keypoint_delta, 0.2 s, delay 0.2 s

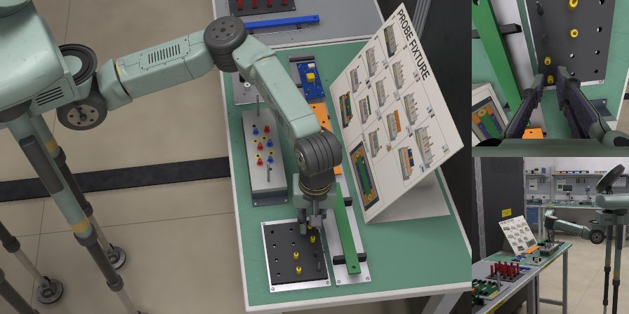R 99 1065 600, 0 100 -1, -100 0 5, 20. Camera 1918, -5 81 59, 100 6 0

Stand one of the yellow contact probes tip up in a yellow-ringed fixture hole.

R500515501480500501519500499
